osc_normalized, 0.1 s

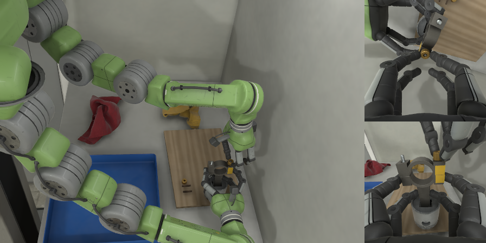R 583 -129 121, 6 99 -9, 100 -6 0, 67, tips 18 -45 146, 18 37 146, -18 14 145, -18 -19 147. L 622 -119 189, 15 4 -99, -27 96 0, 15, tips 18 15 147, 18 -16 147, -18 -15 146, -18 14 146. Base. Camera 275 -760 1011, 18 69 -71, 98 -15 10

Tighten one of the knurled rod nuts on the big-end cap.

[0.000, 0.000, 0.000, 0.000, 0.000, 0.000, 0.18, 0.000, 0.000, 0.000, 0.000, 0.000, 0.000, 0.000, 0.000, 0.000, 0.000, 0.000, 0.000, 0.000, 0.000, 0.000, 0.000, 0.000, 0.000, 0.78, 0.000, 0.000, 0.000, 0.000, -0.008, -0.001, 0.000, 0.009, 0.000, 0.000, -0.013, 0.000, 0.000, 0.000, 0.000]
